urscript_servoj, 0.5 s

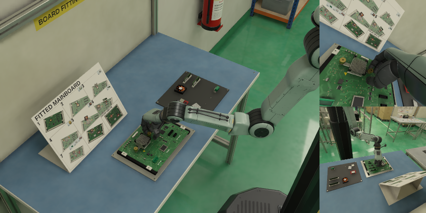R joints -6 14 90 -26 -76 45, 662 -16 52, 1 0 -100, 78 -63 0, 26, tips 22 35 149, 32 83 151, 8 78 150, -13 48 79. Torso joints 766. Camera 454 1084 1387, 11 -69 -72, -99 -16 1
servoj([-0.0967, 0.2410, 1.5641, -0.4497, -1.3307, 0.7807])
rq_move(197)
set_thumb([0.022, 0.035, 0.149])
set_index([0.032, 0.083, 0.151])
set_middle([0.008, 0.078, 0.150])
set_ring([-0.013, 0.048, 0.079])
set_torso([0.766])

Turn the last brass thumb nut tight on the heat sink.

servoj([-0.0466, 0.2928, 1.4893, -0.4298, -1.2974, 0.7449])
rq_move(205)
set_thumb([0.020, 0.035, 0.149])
set_index([0.030, 0.077, 0.150])
set_middle([0.008, 0.078, 0.149])
